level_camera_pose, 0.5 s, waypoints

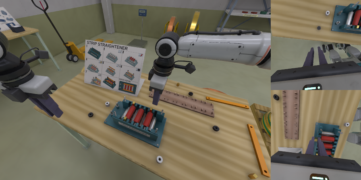R 97 383 305, 1 100 0, -42 0 -91, 13. L -302 340 211, 0 100 0, 99 0 -16, 18. Base. Camera 518, 0 72 70, 100 0 0
R524596326501600500458500409013 L425585303500600500599500484018 B500500500

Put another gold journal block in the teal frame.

R509601327500600500460500409000
